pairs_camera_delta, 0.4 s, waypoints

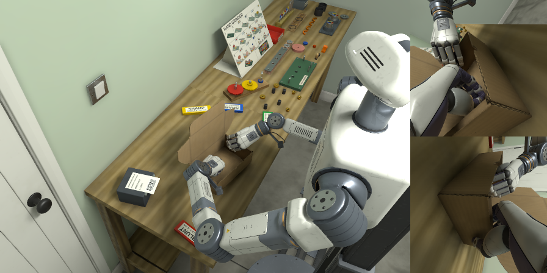R 123 36 1468, -57 17 80, -63 53 -56, 6, tips 12 36 123, 23 58 124, 4 57 123, -12 57 121, -28 59 109. L 40 157 1390, -6 43 90, -70 63 -34, 0, tips 12 -44 122, 20 -52 123, 4 -56 125, -12 -56 121, -28 -58 109. Base. Camera 1136, 2 -68 -73

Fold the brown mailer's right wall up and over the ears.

R: position x=-1 y=+1 z=+1 rotation rx=-0.1 ry=+0.2 rz=-0.3 grip=-6 thumb thumb_x=+3 thumb_y=+33 thumb_z=-15 index index_x=-3 index_y=-17 index_z=-6 middle middle_x=+0 middle_y=-8 middle_z=-2 ring ring_x=+0 ring_y=-4 ring_z=-2 little little_x=+0 little_y=-1 little_z=+0 | L: position x=-3 y=+16 z=+12 rotation rx=-1.1 ry=-0.5 rz=+0.3 thumb thumb_x=+3 thumb_y=+2 thumb_z=+1 index index_x=+0 index_y=-2 index_z=+1 middle middle_x=+0 middle_y=+0 middle_z=+0 ring ring_x=+0 ring_y=+0 ring_z=+0 little little_x=+0 little_y=-1 little_z=+0 | base forward=+0 left=+0 turn_left=+0.0
